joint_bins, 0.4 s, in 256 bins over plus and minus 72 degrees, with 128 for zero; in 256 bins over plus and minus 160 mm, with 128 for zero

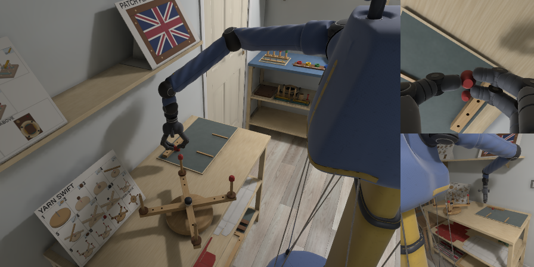R joints 79 31 -106 81 -68 -6 125, 822 -205 99, -1 -1 -100, 97 26 -1, 14, tips 0 -20 159, 15 17 160, -15 16 160. Torso joints 947. Base. Camera 282 994 1112, 25 -78 -58, -96 -28 -4

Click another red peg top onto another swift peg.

130 114 128 127 125 129 126 18 128 128 128 128 128 128 128 128 128 128 128 128 128
